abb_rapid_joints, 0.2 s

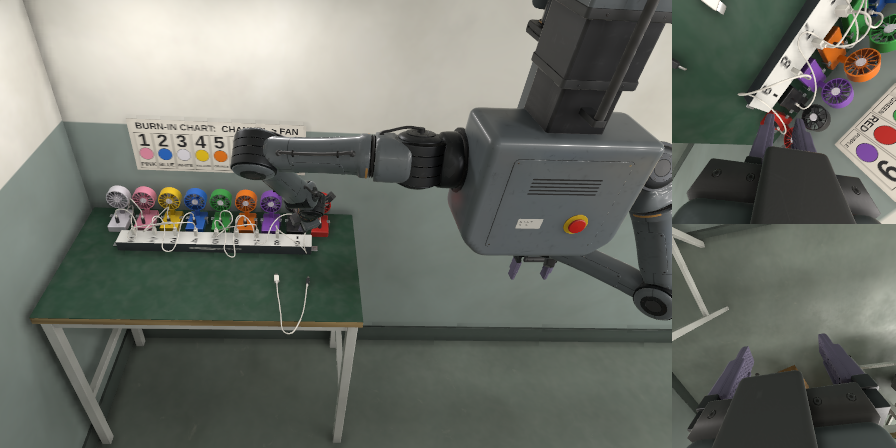R joints -25 26 -33 127 71 -97 -30, 219 -235 126, 0 0 -100, 0 -100 0, 94. L joints 76 82 -129 111 -3 -35 -148, 416 472 162, 58 14 -80, 70 42 58, 28. Torso joints 598. Base. Camera -772 500 1133, 77 -9 -63, -7 -100 7
T_ROB_R: MoveAbsJ [-24.6,25.8,-32.7,126.9,70.5,-96.6,-30.0], vmax, fine, tool0;
T_ROB_R: g_MoveTo 94.0;
T_ROB_L: MoveAbsJ [76.0,82.2,-128.7,111.1,-2.8,-35.1,-148.4], vmax, fine, tool0;
T_ROB_L: g_MoveTo 27.8;
Set_torso [598.2];
Set_base [0.0,0.0,0.0];

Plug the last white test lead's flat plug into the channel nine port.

T_ROB_R: MoveAbsJ [-24.6,25.9,-32.8,126.9,70.5,-96.6,-29.9], vmax, fine, tool0;
T_ROB_L: MoveAbsJ [72.0,84.3,-130.9,109.3,11.0,-27.5,-151.6], vmax, fine, tool0;
Set_base [0.0,0.2,0.0];
